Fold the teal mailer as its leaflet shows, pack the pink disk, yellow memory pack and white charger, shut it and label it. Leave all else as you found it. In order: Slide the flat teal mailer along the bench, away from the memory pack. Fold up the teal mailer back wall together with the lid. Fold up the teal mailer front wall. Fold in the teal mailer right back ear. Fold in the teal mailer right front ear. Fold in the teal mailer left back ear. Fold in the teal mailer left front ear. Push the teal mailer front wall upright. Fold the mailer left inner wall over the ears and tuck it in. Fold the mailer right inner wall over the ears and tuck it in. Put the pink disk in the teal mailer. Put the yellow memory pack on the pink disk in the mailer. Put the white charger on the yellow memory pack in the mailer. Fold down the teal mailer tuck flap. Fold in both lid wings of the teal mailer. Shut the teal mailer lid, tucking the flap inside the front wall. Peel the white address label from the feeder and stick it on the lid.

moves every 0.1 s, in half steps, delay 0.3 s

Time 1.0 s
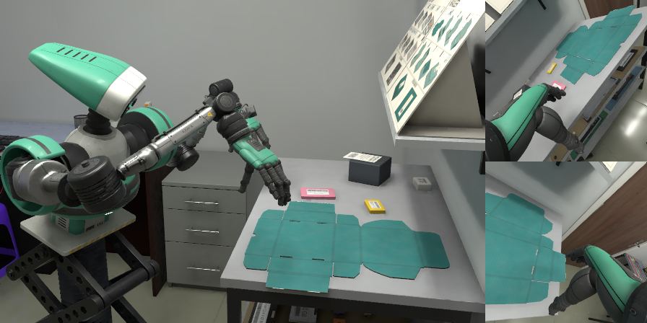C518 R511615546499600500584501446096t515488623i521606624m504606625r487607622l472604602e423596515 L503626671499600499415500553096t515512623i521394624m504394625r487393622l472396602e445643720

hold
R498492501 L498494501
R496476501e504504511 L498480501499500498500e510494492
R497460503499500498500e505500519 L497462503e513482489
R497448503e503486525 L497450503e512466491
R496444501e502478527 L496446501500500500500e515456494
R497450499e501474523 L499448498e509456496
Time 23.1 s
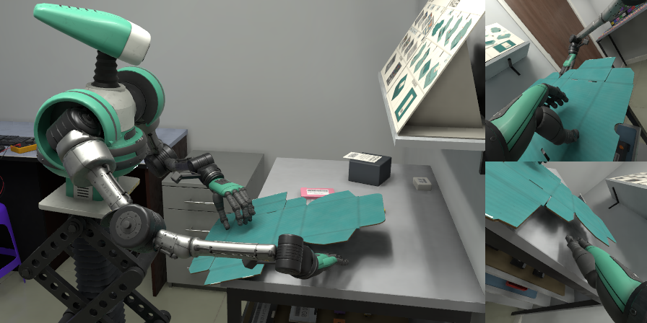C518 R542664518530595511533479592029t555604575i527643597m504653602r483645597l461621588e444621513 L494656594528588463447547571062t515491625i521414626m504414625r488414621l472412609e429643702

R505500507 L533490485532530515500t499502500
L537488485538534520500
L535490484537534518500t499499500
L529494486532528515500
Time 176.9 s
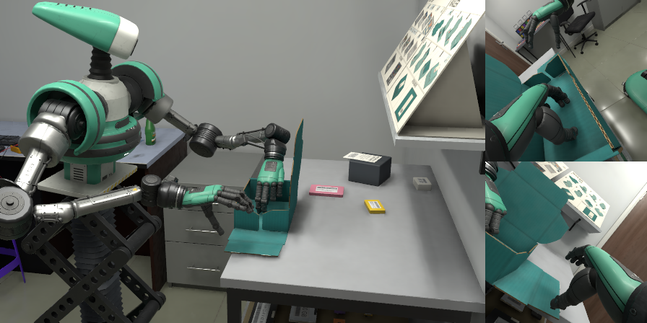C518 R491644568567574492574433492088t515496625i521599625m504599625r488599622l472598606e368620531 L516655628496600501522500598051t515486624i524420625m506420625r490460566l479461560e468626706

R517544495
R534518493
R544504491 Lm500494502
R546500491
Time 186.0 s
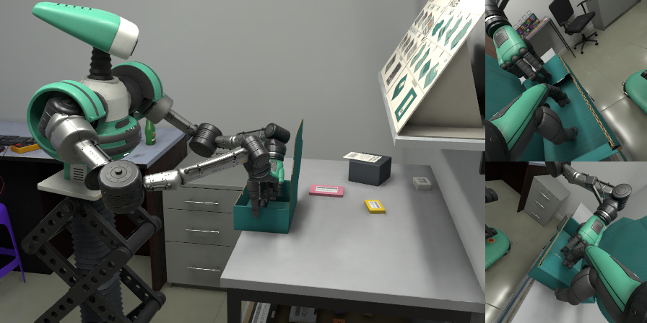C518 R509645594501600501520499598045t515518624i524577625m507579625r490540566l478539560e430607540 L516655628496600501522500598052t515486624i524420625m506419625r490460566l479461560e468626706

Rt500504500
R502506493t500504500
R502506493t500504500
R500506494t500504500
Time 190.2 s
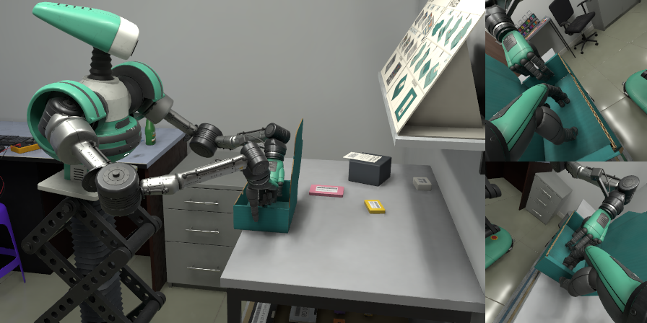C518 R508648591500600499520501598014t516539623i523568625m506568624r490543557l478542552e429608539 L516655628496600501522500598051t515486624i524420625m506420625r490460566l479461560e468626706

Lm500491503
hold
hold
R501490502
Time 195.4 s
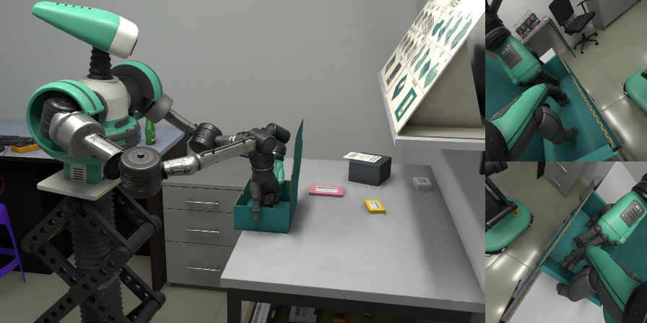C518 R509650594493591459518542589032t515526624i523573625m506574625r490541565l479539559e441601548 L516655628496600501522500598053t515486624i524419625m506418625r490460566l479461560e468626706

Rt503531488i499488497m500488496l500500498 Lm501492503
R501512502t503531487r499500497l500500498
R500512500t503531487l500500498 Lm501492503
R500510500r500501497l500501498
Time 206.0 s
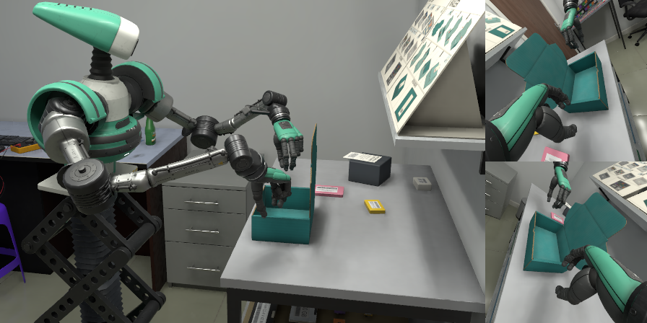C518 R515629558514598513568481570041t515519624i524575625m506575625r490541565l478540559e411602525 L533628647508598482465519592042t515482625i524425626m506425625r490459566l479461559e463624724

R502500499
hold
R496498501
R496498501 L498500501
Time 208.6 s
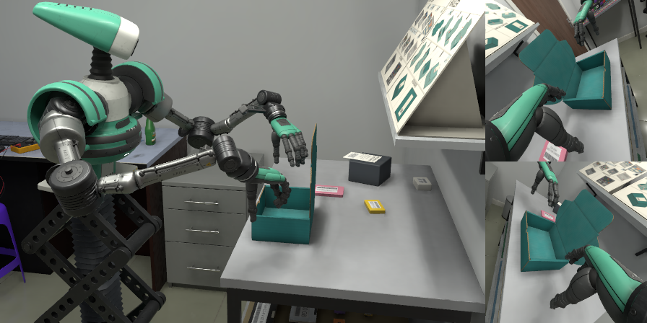C518 R514628558515598514571479567096t515491624i521602625m504601627r486584623l475569609e410602525 L533628648508598481461521590096t515512623i521394624m504394625r488393622l472396602e463624725

hold
hold
hold
hold
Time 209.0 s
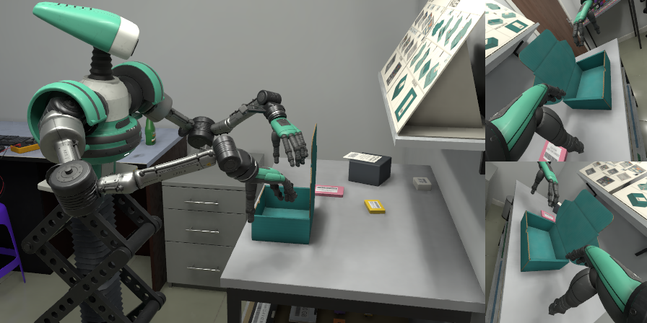C518 R514628558515598514571479567096t515487623i521601626m504606625r488606622l472602604e410602525 L533628648508598481461521590096t515512623i521394624m504394625r488393622l472396602e463624725

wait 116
R499498503 L499500503
R498498507 L497500508 B502499498
R499500513500498500500 L491500514500498500500 B504498495
R499502520500496500500 L489500521500496500500 B506498493
R499502526500496500500e504496500 L488500529500496500500 B507497491
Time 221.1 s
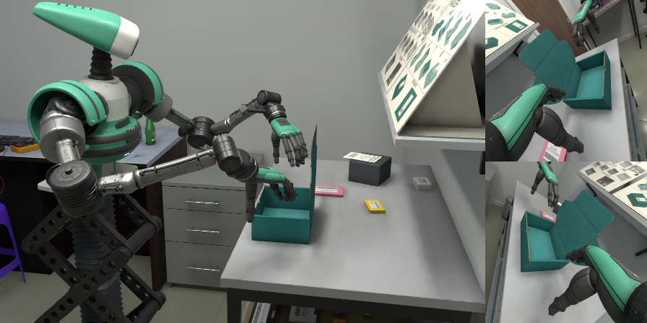C518 R514628558515598514571479567096t515488623i521601626m504606625r488607622l472604603e410602524 L533628649508598481461521590096t515512623i521394624m504394625r488393622l472396602e463624725

R499500535500496500500 L482500537500496500500 B509496489
R496498540500494500500 L478500543500494500500 B511495486
R495500543500494500500 L477500546501494502500 B512495485
R497500546500494500500 L476500548501494502500 B513494484
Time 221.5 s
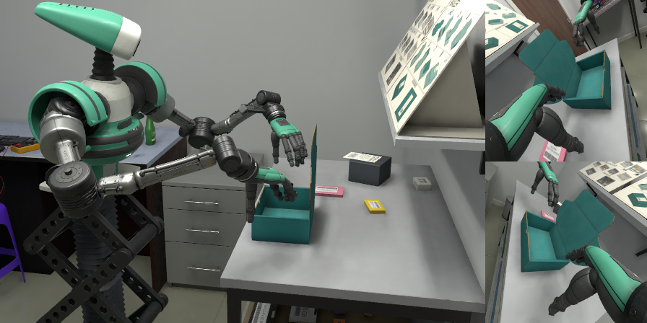C518 R514628558515598514571479567096t515488623i521601626m504606625r488607622l472604603e410602522 L532628649509598481461521590096t515512623i521394624m504394625r488393622l472396602e463625727

R496500549500492500500 L473500551500494500500 B514494483
R496500549500492500500 L472500554500494500500 B515493482
R496500549500494500500 L472500554501494502500 B514494482
R496498549500494500500 L473500551501494502500 B514494483
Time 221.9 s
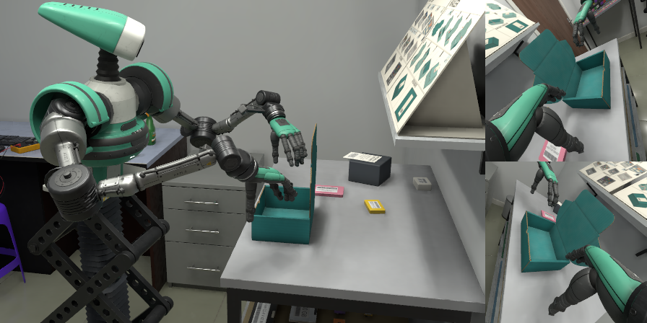C518 R514628559515598514571479568096t515488623i521601626m504606625r488607622l472604603e411603518 L532628649509598480461521590096t515512623i521394624m504394625r488393622l472396602e465625729

R495498547500494500500 L475500551500492500500 B513494483
R495498547500492500500 L476500548500494500500 B513494484
R495500541 L478500543503496501500 B512495486
R496500534500496500500 L482500537503496501500 B510496488
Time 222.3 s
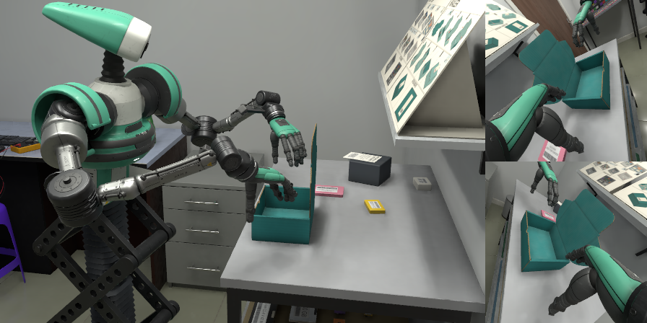C518 R513628558515598514571480567096t515488623i521601626m504606625r488607622l472604603e412604514 L532628649509598480461522589096t515512623i521394624m504394625r488393622l472396602e465624730

R498500529502496499500 L485500532501496502500 B508496490
R497498525500496500500 L487498527500496500500 B506497492
R496498517 L490498517 B505498494
R498500507500498500500 L495500509
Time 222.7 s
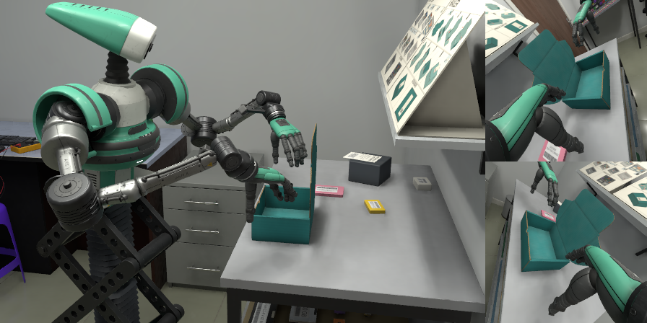C518 R514628558515598514571479567096t515488623i521601626m504606625r488607622l472604603e412605511 L532628649508598481461521590096t515512623i521394624m504394625r488393622l472396602e464625728

hold
hold
hold
R498498501
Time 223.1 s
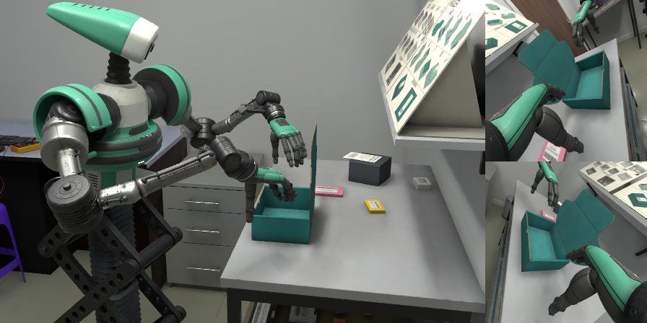C518 R513628558515598514571479567096t515488623i521601626m504606625r488607622l472604603e413605511 L532628649508598481461521590096t515512623i521394624m504394625r488393622l472396602e464625727

hold
hold
hold
hold
hold
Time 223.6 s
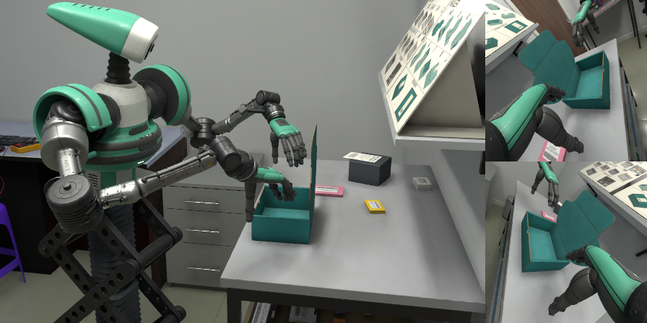C518 R513628559515598514571479567096t515488623i521601626m504606625r488607622l472604603e413605511 L532628649508598481461521590096t515512623i521394624m504394625r488393622l472396602e464625727

Re503516507
Re507540519
Re512554530
Re515558537
Re517558543
Re519558548
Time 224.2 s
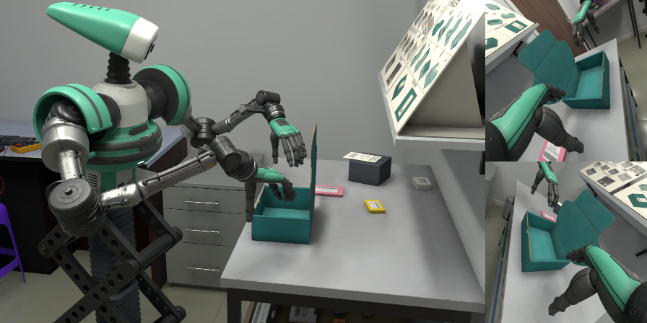C518 R513628558515598514571479567096t515488623i521601626m504606625r488607622l472604603e414612514 L532628649508598481461521590096t515512623i521394624m504394625r488393622l472396602e464626727

Re523554553
Re525550559
Re527546563
Re521530548
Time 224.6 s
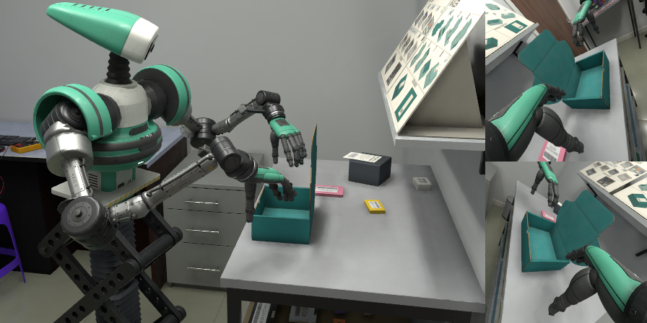C518 R513628558515598514571479567096t515488623i521601626m504606625r488607622l472604603e418625525 L532628649508598481461521590096t515512623i521394624m504394625r488393622l472396602e464625727

hold
hold
hold
R464498469500506500500 L523506521504514500500
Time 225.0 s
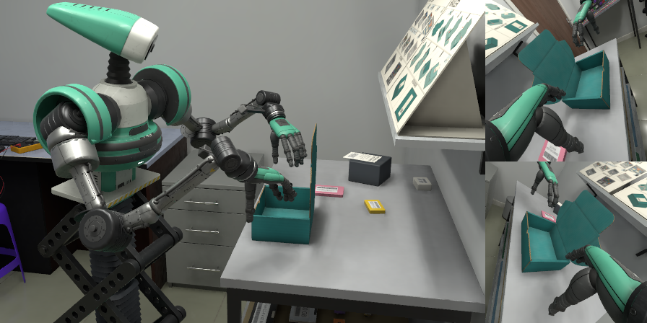C518 R513628559515598514571479567096t515488623i521601626m504606625r488607622l472604603e422631534 L532628649508598481461521590096t515512623i521394624m504394625r488393622l472396602e464625727

R428496438500514500500 L546516540509528501500
R414494424500516500500 L558520544512532502500
R414494424500516500500e421510479 L560520537513532499500
R414494424501516502500e421508486 L566522530513532499500
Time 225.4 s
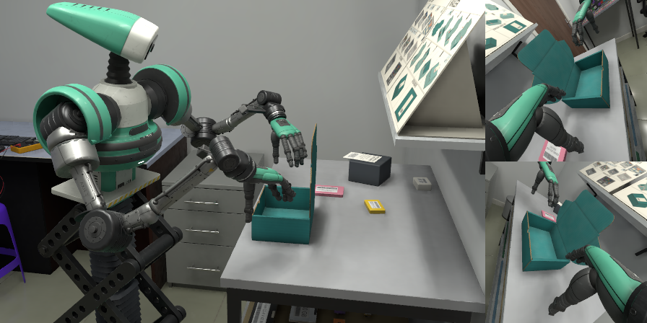C518 R511628556515598514572479566096t515488623i521601626m504606625r488607622l472604603e419632533 L534629651507598482465520592096t516512623i521394624m504394625r488393622l472396602e465624727

R414496424501516502500e423504490 L569528522511532500500
R414494424501514502500e424502493 L570528520511532500500
R414496424501514502500e430500497 L569528518513532499500
R414494424501516502500e436500501 L569528516513532499500
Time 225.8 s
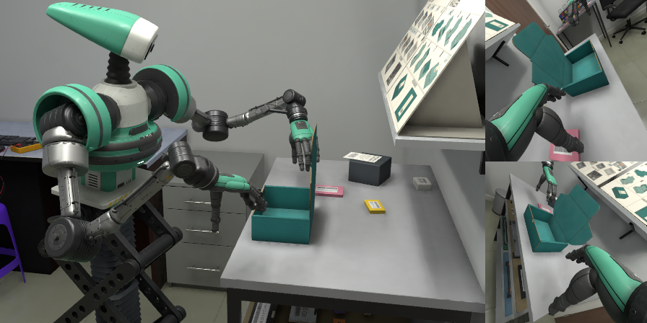C518 R492626540518598512580479557096t515488623i521601626m504606625r488607622l472604603e401635528 L547633659503599489489511599096t516512623i521394624m504394625r488393622l472396602e477617725

R414494424498516501500e442500506 L562530514511528500500
R414494424498516501500e450500509 L543532511508520499500
R421494430501514502500 L522532506506510498500
R449496458501508502500 L508520503
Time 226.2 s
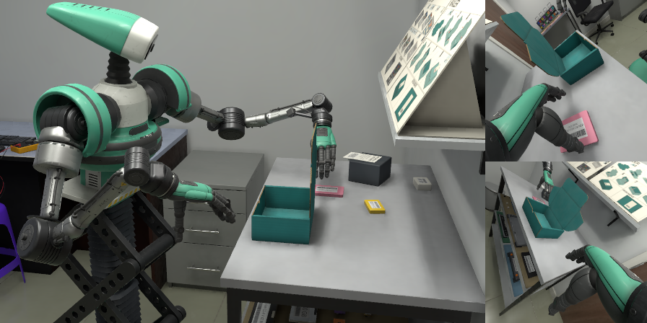C518 R472625521519598510586479545096t515488623i521601626m504606625r488607622l472604603e383635529 L563641664500600497516503599096t516512623i521394624m504394625r488393622l472396602e495611709

R482498486
L500502500
hold
hold
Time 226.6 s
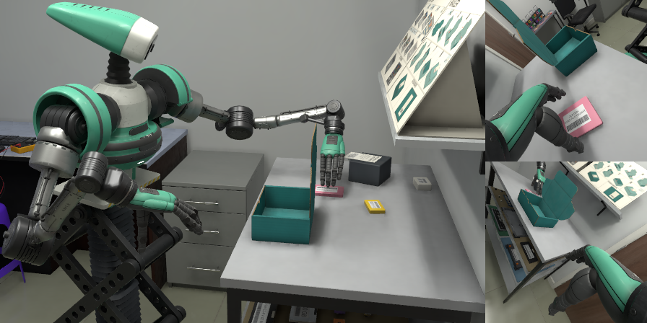C518 R459624510520598508590478538096t515488623i521601626m504606625r488607622l472604603e377635530 L567646665500600500523500597096t516512623i521394624m504394625r488393622l472396602e497610706

hold
R499500498
hold
hold
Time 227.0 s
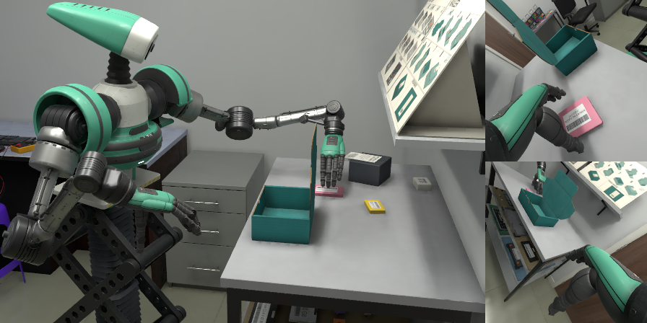C518 R459624509519598508590479538096t515488623i521601626m504606625r488607622l472604603e377635530 L567646665500600500523500597096t516512623i521394624m504394625r488393622l472396602e497611706

R500500500
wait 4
L501522497
L502544495
L502546495
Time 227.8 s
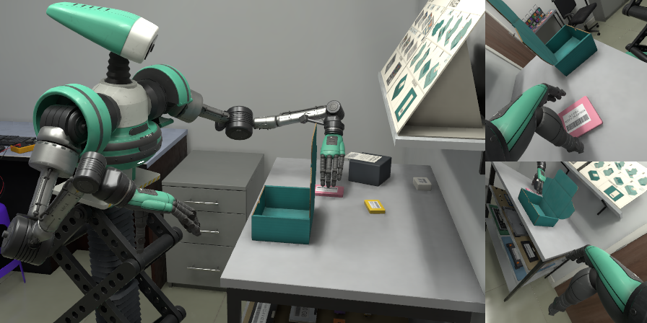C518 R459625509519598508590479538096t515488623i521601626m504606625r488607622l472604603e377635530 L567646665500600500523500597096t516512623i521394624m504394625r488393622l472396602e497611706

L502534499
L500518500
hold
hold
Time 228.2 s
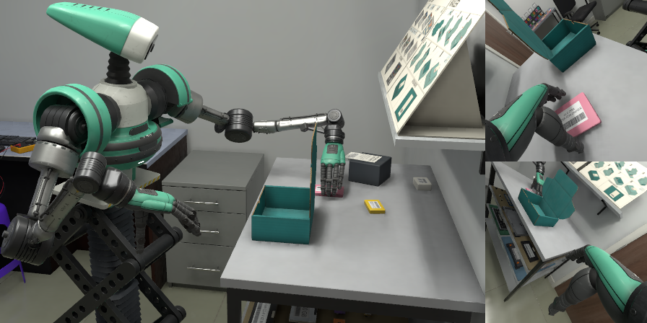C518 R459625509519598508590479538096t515488623i521601626m504606625r488607622l472604603e377635530 L567655664500600500523500597096t516512623i521394624m504394625r488393622l472396602e496613704

Lt499494502i500501501m500501500r500502500l500501501
Lt499487502i500507501m500507500r500507500l501505503
Lt500483501i500512501m500512500r500512500l501509504
Lt500488500i500511500m500512500r500512500l501508504
Lm500512500r500512500l500507503
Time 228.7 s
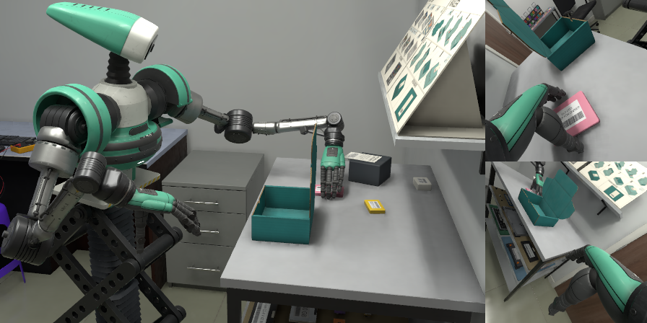C518 R459625509519598508590479538096t515488623i521601626m504606625r488607622l472604603e377635530 L567656664500600500523500597096t515509624i521395625m504395625r488394622l472397603e496613704

Lt500507500i500503499m500511500r500511500l500507503
Lt500492501i500499501m500499500r500502500l500503501
Lt500482500i500502501m500497500
Lt501473498i500505501r500495500
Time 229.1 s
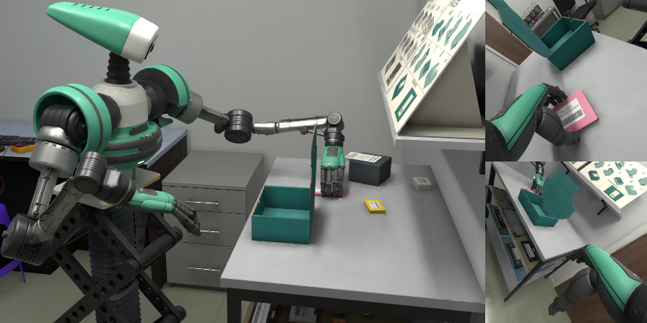C518 R459625509519598508590479538096t515488623i521601626m504606625r488607622l472604603e377635530 L567656664500600500523500597074t515497624i521408625m504409625r488409622l472406607e496613704

L500500500t500480499m500503500r500502500
Lt499484499i500509501m500507500
Lt499486499i500511501
hold
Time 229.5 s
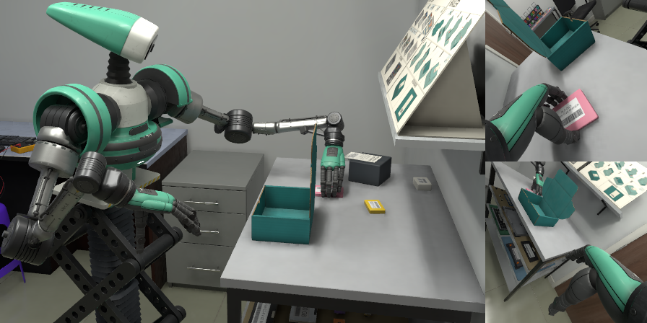C518 R459625509519598508590479538096t515488623i521601626m504606625r488607622l472604603e377635530 L567655664500600500523500597071t516491625i521405626m504405625r487406622l473411609e496613704

Li500509501
L500488500
L498472501
L492450501
L480432504
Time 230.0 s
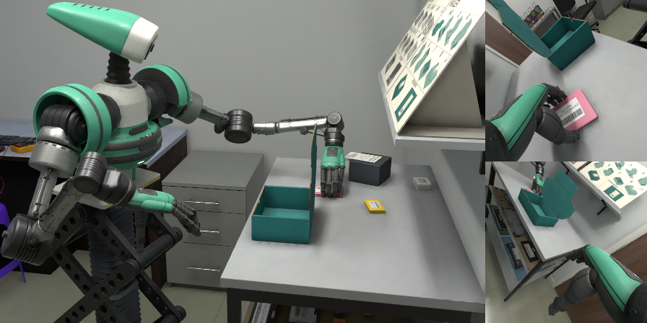C518 R459625509519598508590479538096t515488623i521601626m504606625r488607622l472604603e377635530 L567655664500600500523500597071t516493625i521406626m504406626r487407621l473411609e496613704

L450428509
L419436513
L406446502
L409454488499498503500
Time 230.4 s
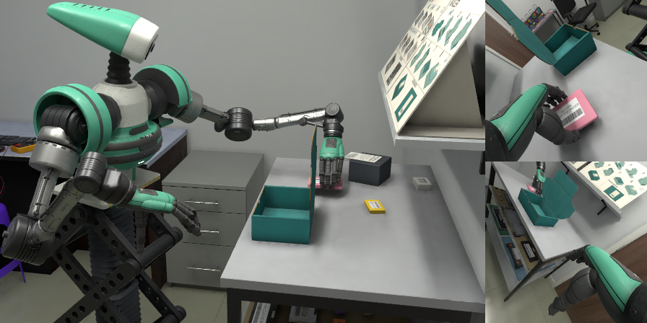C518 R459625509519598508590479538096t515488623i521601626m504606625r488607622l472604603e377635530 L564644664500600500523500597071t516493625i521406626m504406626r487407622l473411609e494612710

L421466462t498484499r501504500
L434478436
L447488414498498501500
L454494400
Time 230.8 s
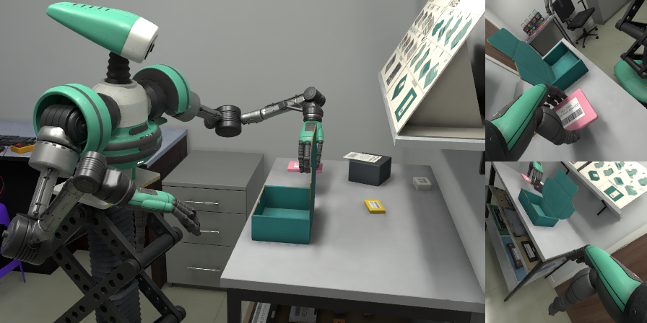C518 R459624509519598508590479539096t515488623i521601626m504606625r488607622l472604603e377635530 L546633664501600501522499598071t516493625i521406626m504407626r487407622l473411609e485612722

L463496396
L469500398
L476502402498498501500
L480502405
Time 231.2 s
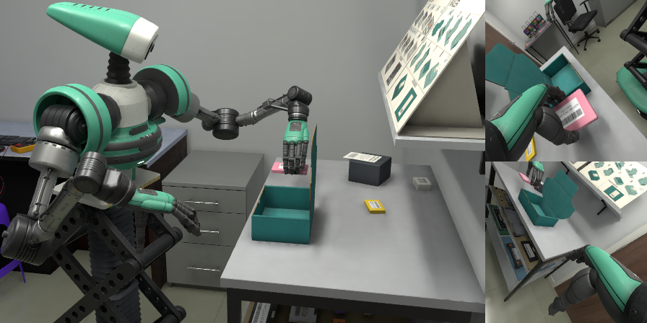C518 R459625509519598508590479538096t515488623i521601626m504606625r488607622l472604603e377635530 L535631644500600501521499598071t515493625i521407626m504407626r488408621l473411609e487617716

L482500406498498501500
L484500405
L485502407
L485502412497498499500t500484499i499508501
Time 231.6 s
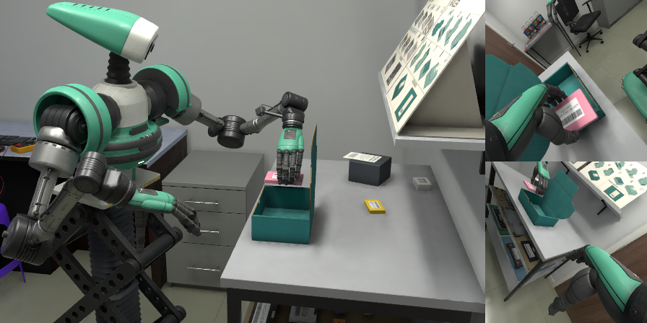C518 R459625509519598508590479538096t515488623i521601626m504606625r488607622l472604603e377635530 L530631626500600501520499598071t515493625i521407626m504407626r488408621l473411609e491619706

L489500440
L495500476
hold
hold
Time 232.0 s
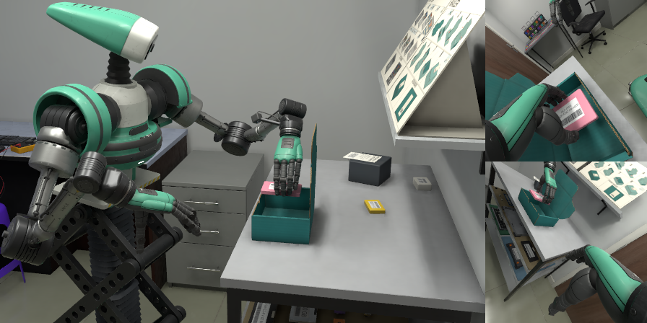C518 R459625509519598508590479538096t515488623i521601626m504606625r488607622l472604603e377635530 L527632603500600500519500598071t515493625i521406626m504406626r488408621l473410609e496621690

hold
hold
L500526500
L500556500
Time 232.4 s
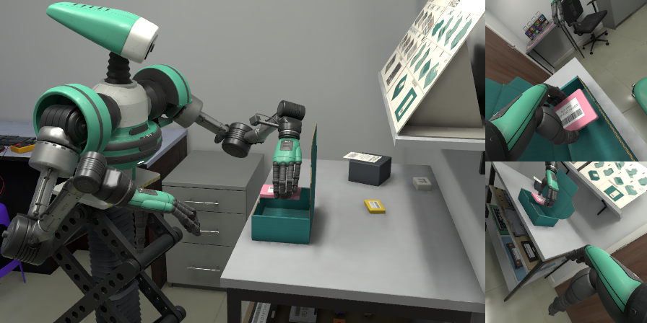C518 R459624509519598508590479538096t515488623i521601626m504606625r488607622l472604603e377635530 L526632602500600500519500598071t515493625i521407626m504407626r488408621l473410609e496621689

L500572500
L501570502
L501562502
L500552500
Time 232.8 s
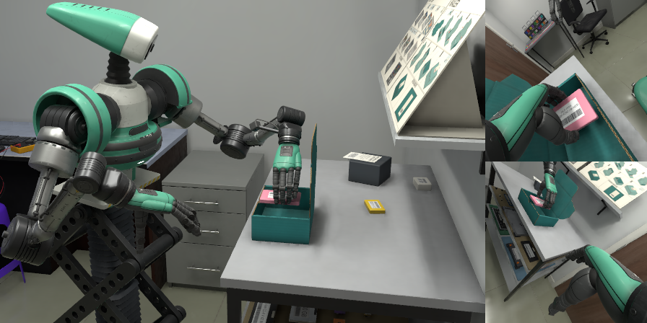C518 R459625509519598508590479538096t515488623i521601626m504606625r488607622l472604603e377635530 L526640602500600500519500598071t515493625i521407626m504407626r488408621l473410609e493625691

L499538498
L500522500
L500510500
hold
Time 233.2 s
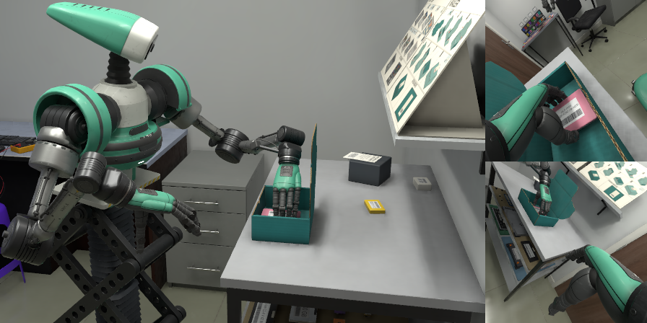C518 R459625509519598508590479538096t515488623i521601626m504606625r488607622l472604603e377635530 L527653602500600500519500598071t515493625i521407626m504407626r488408621l473410609e490628692

hold
hold
L500500500t501488499i500506500m501504499r499503500l500499500
L500498500t500496500i500502500m500501500r500501500
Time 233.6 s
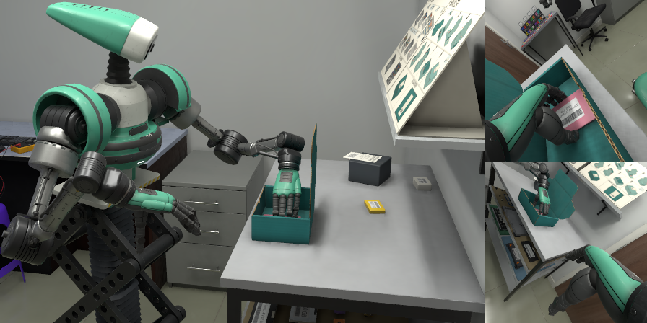C518 R459625509519598508590479538096t515488623i521601626m504606625r488607622l472604603e377635530 L527655602500600500519500598071t515493625i521407626m504407626r488408621l473410609e490628693

L500496500t500501500i500499500m500499500r500499500
L500492500i500498500m500498500r500498500l500499500
L498480501t500501500i500498500m500498500r500498500l500498499
L499466503t500502500i500498500m500497500r500497500l500498499
L498444505t500507500i500498501m500495500r500495500l500493497
L497426510t500509500i500496500m500497500l500493497
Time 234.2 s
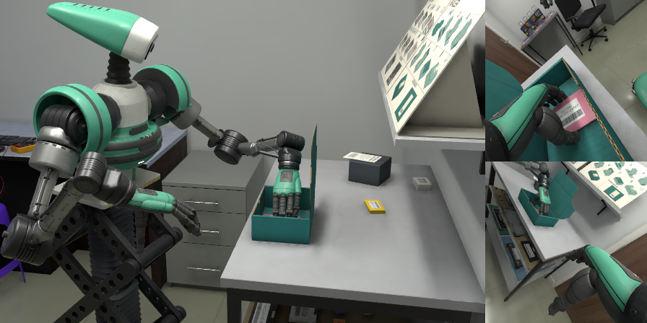C518 R459625509519598508590479538096t515488623i521601626m504606625r488607622l472604603e377635530 L527654602500600500519500598075t515495624i521405626m504405625r488407621l473408608e490628692

L497416519500496500500m500499500l499493497
L500420532500492500500t500504500i500500499l499496498
L508444564501482502500i500496498
L517470597501470502500
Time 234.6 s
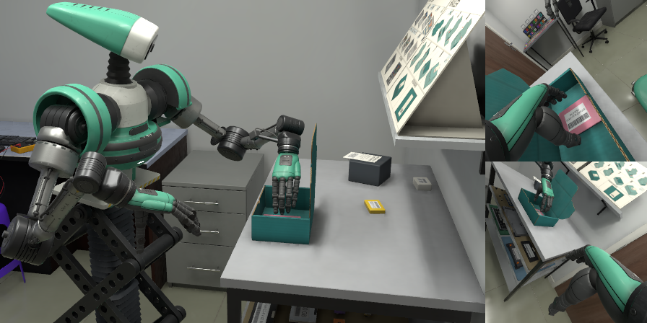C518 R459625509519598508590479538096t515488623i521601626m504606625r488607622l472604603e377635530 L526639604501600500518500598087t515503625i521402627m504401626r488402621l473405607e494624693

L521488614501464502500
L524494622500462500500
L524496622500460500500
L524496622503460501500e439474586
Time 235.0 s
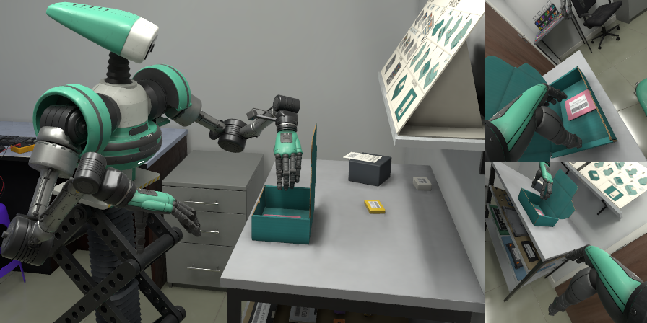C518 R459625509519598508590479538096t515488623i521601626m504606625r488607622l472604603e377635530 L529630623500600500498500600088t515505625i521403627m504401626r488401621l473405607e489620708

L526494621503460501500e436478572
L528494620501460502500e436488555
L535496611501460502500e447500536
L544500596503460501500
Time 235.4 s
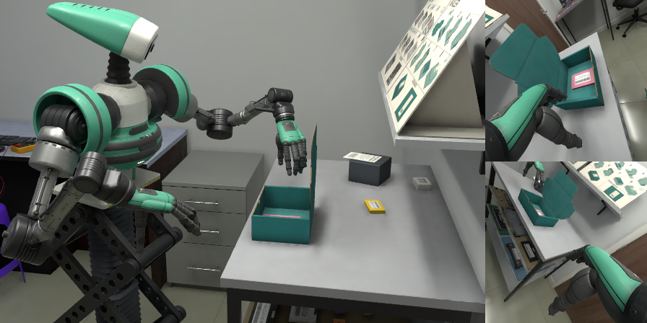C518 R459625509519598508590479538096t515488623i521601626m504606625r488607622l472604603e377635530 L535629649500600499468501595088t515505625i521403627m504401626r488401621l473405607e476615728

L560506571502460499500
L578510545502460499500
L599514517500460500500
L611518493500458500500e562478471
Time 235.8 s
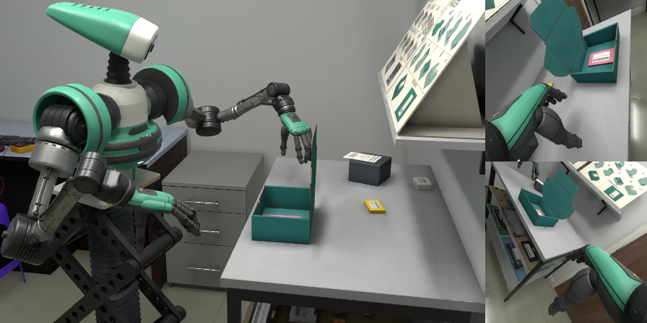C518 R459624509519598508590479538096t515488623i521601626m504606625r488607622l472604603e377635530 L544629670500600499441501581088t515505625i521403627m504401626r488401621l473405607e468615733

L614520472500458500500e572498448
L609522455499458498500e574514426
L597522436499460498500e570522410
L586518419499460498500
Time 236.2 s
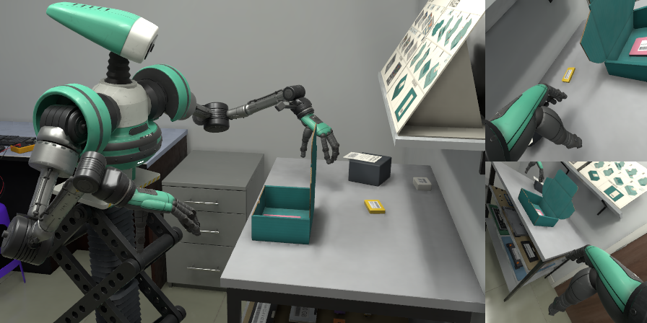C518 R459624509519598508590479538096t515488623i521601626m504606625r488607622l472604603e377635530 L566632671499600500420499560088t515505625i520403627m504401626r488401621l473405607e480611727

L575520402501460497500
L566520390501460497500
L562520383501460497500
L558522385501460497500
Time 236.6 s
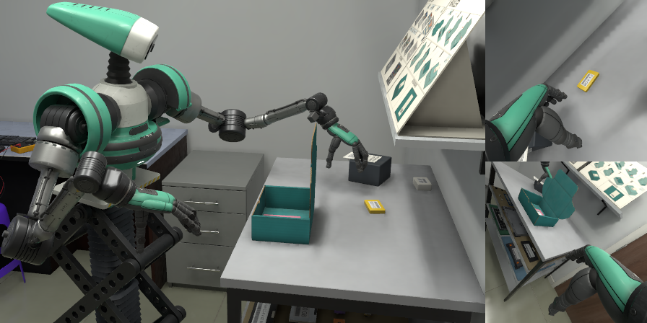C518 R459624509519598508590479539096t515488623i521601626m504606625r488607622l472604603e377635530 L585637655499600500406499533088t515505625i520403627m504401626r488401621l473405607e494615706

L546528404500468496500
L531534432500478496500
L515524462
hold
